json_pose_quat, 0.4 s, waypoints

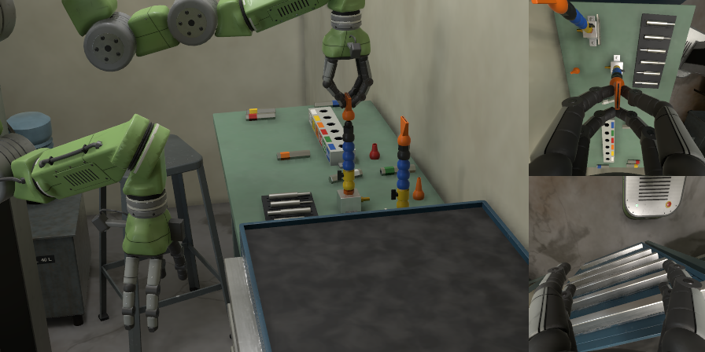R 383 -292 113, 0 0 -100, 0 100 0, 126, tips 18 -74 147, 18 74 147, -18 74 147, -18 -74 147. L 601 292 241, 0 0 -100, -94 -33 0, 4, tips 18 10 146, 18 -9 146, -18 -7 146, -18 4 146. Base. Camera 834 -1397 835, -22 89 -41, 98 22 -5
{"right": {"position": [0.383, -0.292, 0.113], "rotation": [0.001, 0.000, -1.000, 0.000], "gripper": 0.126, "thumb": [0.018, -0.074, 0.147], "index": [0.018, 0.074, 0.147], "middle": [-0.018, 0.074, 0.147], "ring": [-0.018, -0.074, 0.147]}, "left": {"position": [0.601, 0.292, 0.241], "rotation": [0.002, 0.816, -0.579, -0.001], "gripper": 0.004, "thumb": [0.018, 0.010, 0.146], "index": [0.018, -0.009, 0.146], "middle": [-0.018, -0.007, 0.146], "ring": [-0.018, 0.004, 0.146]}, "base": [0.000, 0.000, 0.000]}

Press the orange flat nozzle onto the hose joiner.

{"right": {"rotation": [0.000, 0.000, -1.000, 0.000]}, "left": {"position": [0.600, 0.292, 0.213], "rotation": [0.002, 0.815, -0.580, 0.001], "gripper": 0.000, "thumb": [0.018, -0.004, 0.139], "index": [0.018, 0.012, 0.135], "middle": [-0.018, 0.015, 0.134], "ring": [-0.018, -0.018, 0.133]}, "base": [0.000, -0.001, 0.000]}
